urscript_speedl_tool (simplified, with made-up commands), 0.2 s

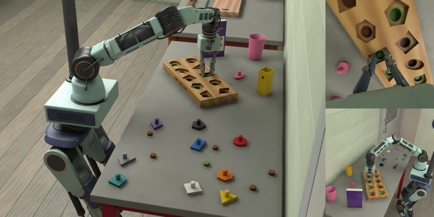R 213 991 1971, 0 100 0, -98 0 -17, 26. Base. Camera 1949, 0 52 86, 100 -1 0

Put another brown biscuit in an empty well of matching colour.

speedl(in_tool([0.049, 0.041, -0.069, 0.00, 0.00, 0.11]), a=5)
rq_move(206)
set_base([0.000, 0.000, 0.00])
